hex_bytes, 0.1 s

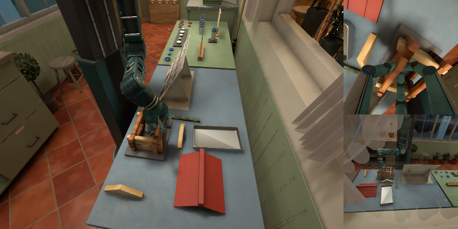R -80 555 458, -7 99 10, -98 -9 16, 20, tips 0 -22 153, 15 9 152, -14 8 152. Base. Camera 666, -2 71 70, 100 3 0

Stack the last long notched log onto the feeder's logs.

7FE8018067FB8037DEF65800800800800800800800800800800800800
